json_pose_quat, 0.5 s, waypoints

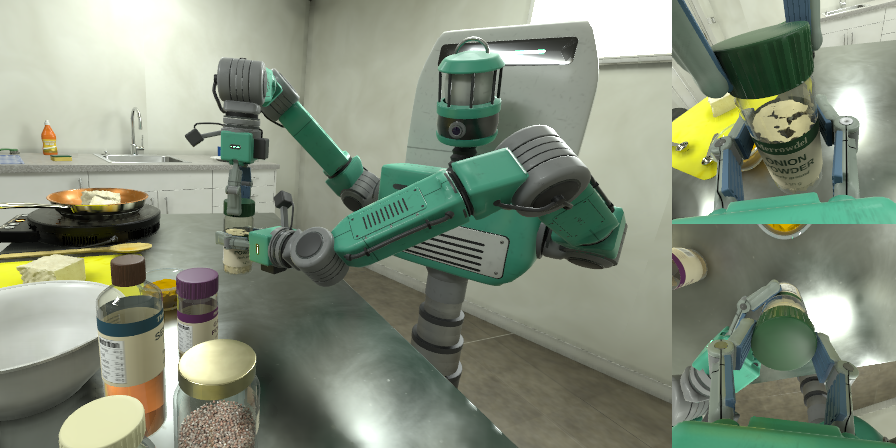R 510 -251 201, 0 0 -100, -81 -58 0, 53. L 510 -260 140, -3 -100 -9, -100 3 0, 52. Base. Camera 942 285 356, -78 -56 -26, -60 79 9
{"right": {"position": [0.510, -0.251, 0.201], "rotation": [0.001, 0.889, -0.458, 0.003], "gripper": 0.053}, "left": {"position": [0.510, -0.260, 0.140], "rotation": [0.483, 0.514, -0.529, 0.471], "gripper": 0.052}, "base": [0.000, 0.000, 0.000]}

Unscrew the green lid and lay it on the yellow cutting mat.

{"right": {"position": [0.510, -0.251, 0.206], "rotation": [-0.001, 0.990, -0.144, -0.002], "gripper": 0.044}, "left": {"rotation": [0.484, 0.513, -0.530, 0.472], "gripper": 0.043}}
